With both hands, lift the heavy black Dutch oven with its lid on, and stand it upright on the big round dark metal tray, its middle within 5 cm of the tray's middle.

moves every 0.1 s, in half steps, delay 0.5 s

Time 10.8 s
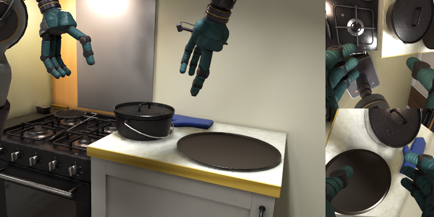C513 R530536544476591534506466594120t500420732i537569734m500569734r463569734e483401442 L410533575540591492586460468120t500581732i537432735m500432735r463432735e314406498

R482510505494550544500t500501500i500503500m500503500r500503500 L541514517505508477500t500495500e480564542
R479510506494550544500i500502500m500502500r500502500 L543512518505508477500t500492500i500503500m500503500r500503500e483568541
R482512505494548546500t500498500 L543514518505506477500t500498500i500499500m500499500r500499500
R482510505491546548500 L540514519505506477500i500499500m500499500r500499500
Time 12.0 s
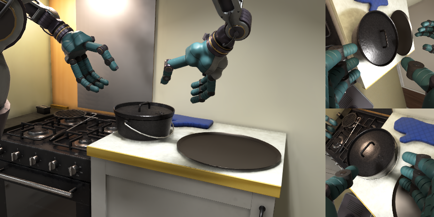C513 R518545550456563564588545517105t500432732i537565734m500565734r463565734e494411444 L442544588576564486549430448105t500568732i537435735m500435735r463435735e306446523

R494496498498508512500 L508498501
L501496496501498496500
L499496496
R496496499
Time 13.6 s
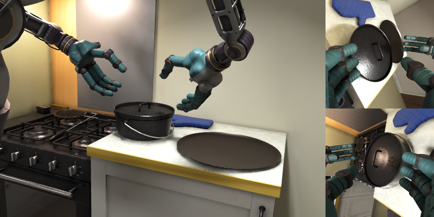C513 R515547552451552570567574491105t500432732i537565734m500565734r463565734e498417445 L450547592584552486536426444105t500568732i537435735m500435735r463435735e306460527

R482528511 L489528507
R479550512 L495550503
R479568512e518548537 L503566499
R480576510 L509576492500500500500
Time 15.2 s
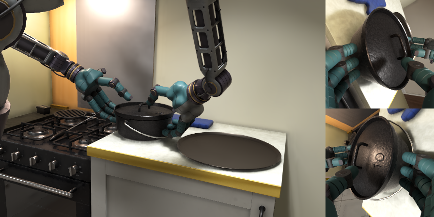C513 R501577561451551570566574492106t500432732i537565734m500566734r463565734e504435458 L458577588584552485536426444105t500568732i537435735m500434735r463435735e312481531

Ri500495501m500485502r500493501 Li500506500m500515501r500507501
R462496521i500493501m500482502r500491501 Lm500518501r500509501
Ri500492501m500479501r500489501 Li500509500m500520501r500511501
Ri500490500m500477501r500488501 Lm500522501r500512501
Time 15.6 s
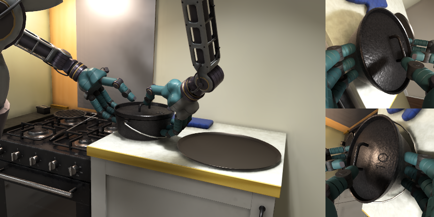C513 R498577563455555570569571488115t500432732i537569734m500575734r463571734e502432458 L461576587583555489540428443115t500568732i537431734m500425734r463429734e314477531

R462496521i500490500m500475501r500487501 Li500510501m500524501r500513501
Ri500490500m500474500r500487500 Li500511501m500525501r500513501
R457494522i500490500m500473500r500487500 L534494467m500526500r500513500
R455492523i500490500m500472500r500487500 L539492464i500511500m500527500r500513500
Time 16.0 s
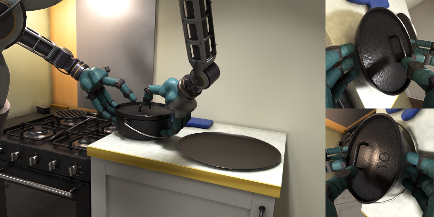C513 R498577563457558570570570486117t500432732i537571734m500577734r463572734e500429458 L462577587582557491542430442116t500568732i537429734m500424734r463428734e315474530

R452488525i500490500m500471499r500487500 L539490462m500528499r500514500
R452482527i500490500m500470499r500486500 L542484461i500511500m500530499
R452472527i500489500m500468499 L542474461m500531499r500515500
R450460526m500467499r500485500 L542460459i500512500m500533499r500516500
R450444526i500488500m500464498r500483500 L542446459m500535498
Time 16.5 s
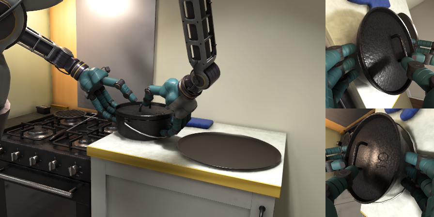C513 R498577563457558569571569486113t500432732i537568734m500574734r463569734e500429459 L462577588581557491543431442113t500568732i537432735m500426734r463431735e316474530

R450428526i500486499m500461497 L540430458i500515499m500538497r500520499
R450420526i500484499m500458496r500479499 L540418458i500517499m500541496r500522499
R447420529i500483499m500456496r500477499 L544418455i500518498m500544495r500524498
R448424532i500480499m500454495r500475498 L544422459i500520498m500546495r500526498
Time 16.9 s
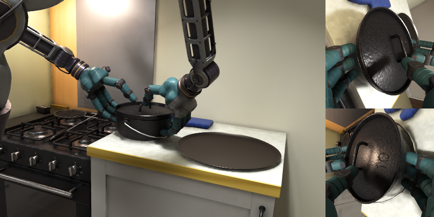C513 R498577564458559569570569484115t500432732i537569735m500575735r463570735e499428458 L462577588581558491544430443115t500568732i537431735m500425735r463429735e316473530

R447436529i500479498m500452494r500473498 L544436459i500521498m500548494r500527498
R447450529i500478498m500450493r500472497 L545450458m500549493r500527498
Ri500478498m500449493r500472497 L545462458i500521499m500550493r500528498
Ri500478498m500449492r500472497 Li500521498m500552492r500528498
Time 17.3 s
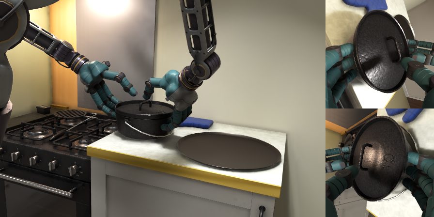C513 R498569563458559569569570483117t500432732i537573735m500577735r463574735e497422455 L461569588581558491544430444118t500568732i537428735m500422735r463427735e315467529

Ri500478498m500448492r500472497 Li500521498m500552492r500529498
Ri500478498m500448492 Lm500553491
R448466525m500447492r500472498 L551466451m500553491r500529498
R457466522m500447491 L561466446i500519498m500554490r500529497
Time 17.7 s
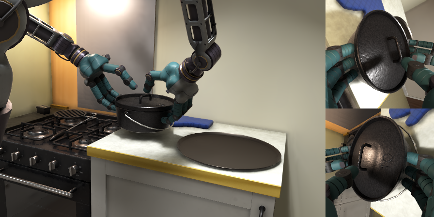C513 R498563563458559569570570483114t500432732i537570735m500574734r463571735e494418453 L461563588581559491544430444115t500568732i537431734m500425735r463429734e315462528

R472466514i500480498m500447491 L578468439m500554490
R492468504 L601468427i500518499m500555489r500529497
R513470493i500483499m500448491 L621468417m500555489
R528470486515490513500 L635468406m500555489
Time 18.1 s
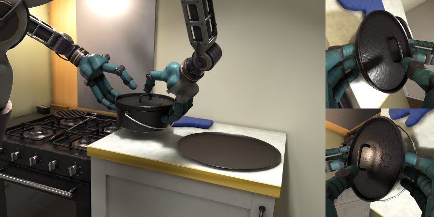C513 R499563563458559569570570483111t500432732i537566734m500571734r463567734e495418453 L461563588580559491545430444112t500568732i537434734m500428734r463432734e314461528

R533468483i500484499r500477498 L640468402495512482500
R535468484i500485499r500478498 L640466402i500515499
R534470486517490512500 L640466402493512481500i500514499r500527498
R534470486i500486499r500479498 L640466402i500513499
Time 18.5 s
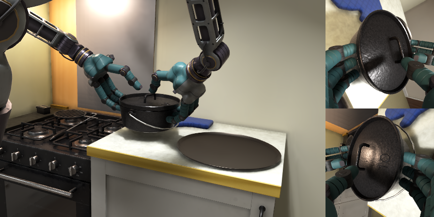C513 R507563558458559569570569483108t500432732i537563734m500568734r463564734e496418451 L468563585580559491544430444110t500568732i537436734m500430734r463433734e318461528

R536472484 L641466400
R538470485i500486499r500480498 L641464398i500512499
R538472487i500487499 L639464399495510482500
R538472487517490514500r500481498 L639464399i500511500e588572486
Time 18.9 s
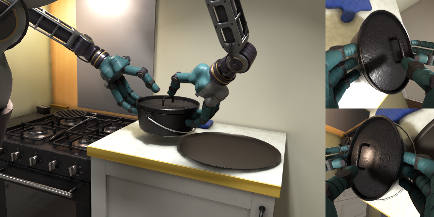C513 R526562548458559569570569482108t500432732i537563734m500568734r463564734e501422448 L488563575580559490544431443108t500568732i537437734m500432734r463435734e331461527

R540472487i500487499 L639464399493510481500i500510500r500526499e590574480
R539472489517490512500r500482498 L637464399
R536476492i500488499m500448490 L632468401i500510499
R529484494517490512500r500483498 L625478403496508480500i500509499
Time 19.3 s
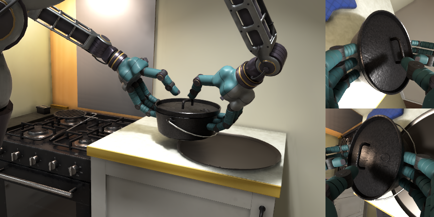C513 R548562535459559569570569482108t500432732i537564734m500568734r463563734e509430443 L510563563580559489543431443108t500568732i537437734m500432734r463435734e351462522

R521494500 L615488408
R510504507i500488500r500484499 L604496415494508479500i500508499
R495508517m500447490 L589500425r500526498
R479508527r500485499 L572500432i500508499
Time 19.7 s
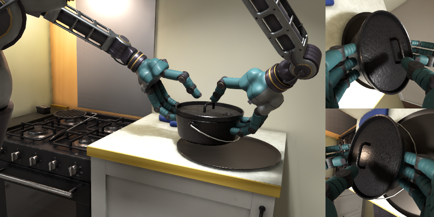C513 R565562525459559569569570481109t500432732i537565734m500569734r463563734e514437440 L528563554579559487543430442109t500568732i537436735m500431734r463434735e364465518

R466504535517490512500 L555494440i500507499
R456496541r500485499 L545486445
R449492543r500486499 L540486446i500506499r500526498
R451500543m500446489r500487499 L542492446i500505499
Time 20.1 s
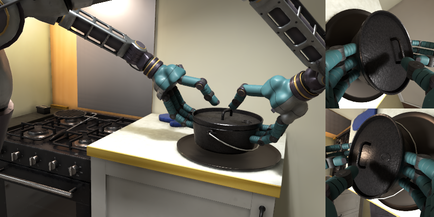C513 R580568517459560569569570481109t500432732i537566734m500569734r463563734e521450437 L543569546579559487542431442109t500568732i537436735m500431734r463434735e378471511

R453506544m500447489r500488499 L545498445
R453510544r500491500 L545504443i500502500r500522499
R450514545i500491500 L546506441i500499501m500548491
R448516544i500493500m500452492r500496501e513594519 L544508440i500495501m500545492r500518500
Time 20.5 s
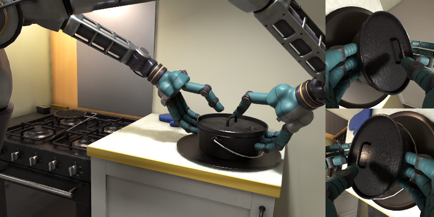C513 R583572515460559570570569481109t500432732i537566735m500569734r463563734e524457435 L546573545580559488542431441107t500568732i537437734m500433734r463435734e383477509

R448514544i500495500m500455493r500499501 L545508439i500494501m500543493r500516500
Ri500497500m500457494r500501501 Lm500540494r500513500
R448506544i500498500m500457495r500502500 Lm500537495r500511500
Ri500499500m500458496r500504500 L547502437m500535497r500509501
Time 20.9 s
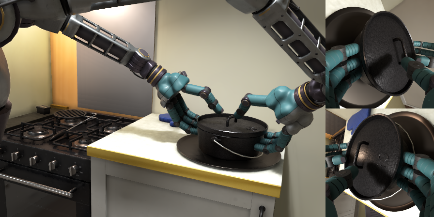C513 R583574515462560570571567481103t500432732i537561734m500563732r463557734e524459435 L546575546580559489542432440100t500568732i537441734m500440732r463440734e384478509

Ri500500501m500459497r500504500 Lm500534497r500507501
Ri500501500m500459497r500505500 Lm500533498r500506501
Rm500458497r500504500 Lm500532498r500505500
Ri500499500m500458497 Lm500531499r500504500
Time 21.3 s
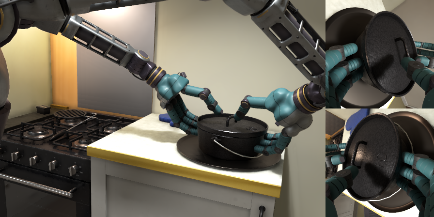C513 R583576515463560571572567481101t500432732i537560734m500562732r463558735e524460436 L546576546580559490542433439097t500568732i537435735m500443732r463443734e384479509

R453506542t500498500i500501500m500459498r500504500 L542504440m500530499r500503500
R463502537t500492500i500507500m500465499r500509500 L533502448t500506500i500493500m500524501r500496501
R472500529t500487500i500515500m500472501r500514500 L520498456t500512500i500488500m500517502r500489501
R491500516t500483500i500521500m500480503r500516500 L503498470486510485500t500516500i500484500m500509503r500481500
R508496502t500484500i500517500m500488504r500515500 L486498485t500517500i500484499m500502503r500475499
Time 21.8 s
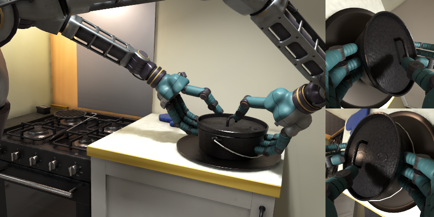C513 R583576515463560571572567481105t500432732i537564735m500565733r463564734e524459436 L546576546580559490542432440099t500568732i537435735m500441733r463441735e384479509

R523492488i500509500m500492503 L468494502m500499503r500483499
R535484475m500502501 L454484519m500497501r500492499
R540472466m500511500 L446468531m500488499r500499499
R537460463m500522498 L449456528m500482497
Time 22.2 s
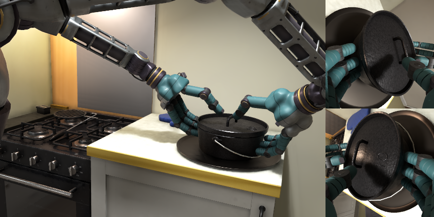C513 R583576515461559571571568482112t500425732i537572735m500566735r463573735e524462436 L546576545581557489541431440110t500573732i537429735m500435735r463434736e383480510

R524442464m500524496 L460440521m500483497
R513426464m500518496 L469428518m500489497
R507412471 L476412511
R503406478m500504499 L481406509
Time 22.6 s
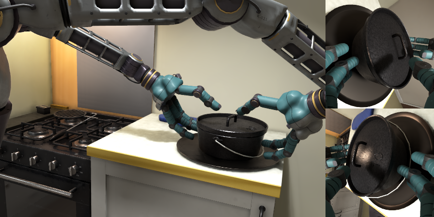C513 R589575513454554570567573487119t500411732i537587735m500558739r463587735e528479432 L541575546583554485536428441128t500589732i537414734m500433739r463412735e375482515

R497410484 L486408506
R495420488 L491420503e505466491
R496442492 L494440500e504482493
R495462494 L497462497
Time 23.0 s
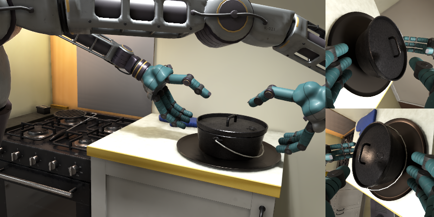C513 R596564506453552571566574489145t500410732i537588735m500584736r463587735e530485426 L532564551584552484534426442147t500589732i537413734m500414736r463412734e366475519

R495482496 L499480497
hold
R492496498
hold
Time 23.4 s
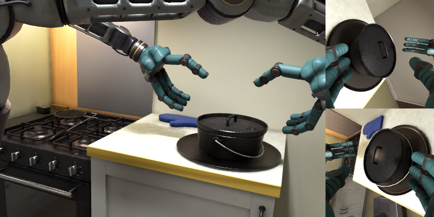C513 R598546503454552572566574489149t500410732i537588735m500587735r463587735e529472424 L529546553584552483535426443149t500590732i537413734m500413735r463412734e363462518

hold
hold
hold
R493496496
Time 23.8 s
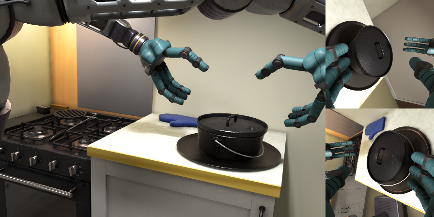C513 R598541503454552571566574489149t500410732i537588735m500587735r463587735e529471424 L530541553584552483535426442149t500590732i537413734m500413735r463412734e363460517

hold
R493494496
hold
hold
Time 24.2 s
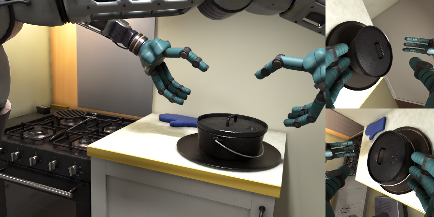C513 R598541503453552572566574489149t500410732i537588735m500587735r463587735e529471424 L529541553584552483534426442149t500590732i537413734m500413735r463412734e362460517

hold
hold
hold
hold
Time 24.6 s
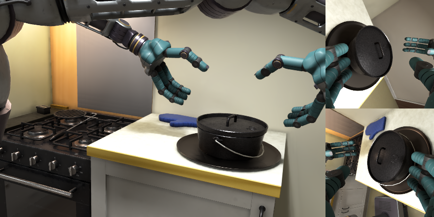C513 R598541502453552572566574489149t500410732i537588735m500587735r463587735e529470423 L529541553584552483534426442149t500590732i537413734m500413735r463412734e362460517

hold
hold
hold
hold
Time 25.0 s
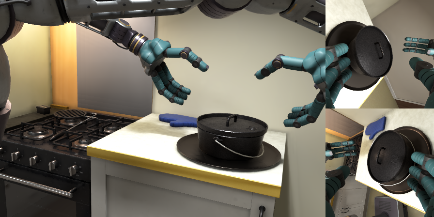C513 R598541502453552572566574489149t500410732i537588735m500587735r463587735e529470423 L530541554584552483534426442149t500590732i537413734m500413735r463412734e362460517

hold
hold
hold
hold
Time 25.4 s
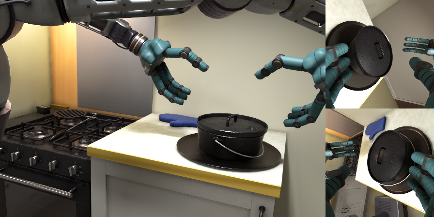C513 R598541502453552572566574489149t500410732i537588735m500587735r463587735e529470423 L529541554584552483534426442149t500590732i537413734m500413735r463412734e362460517

done
